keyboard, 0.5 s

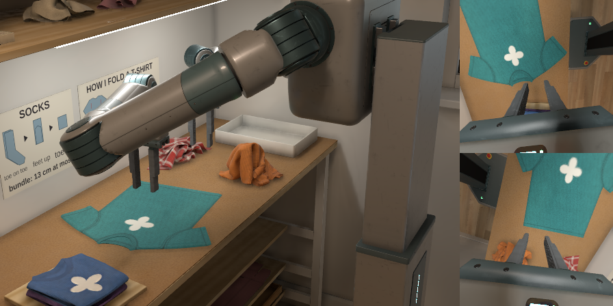R -90 714 1867, 0 100 0, -95 0 31, 42. L -222 711 1547, 0 100 0, 90 0 -43, 42. Base. Camera 892, 0 37 93, 100 1 0

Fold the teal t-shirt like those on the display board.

R> a5 s3 e2 L> a1 f1 s1 q2
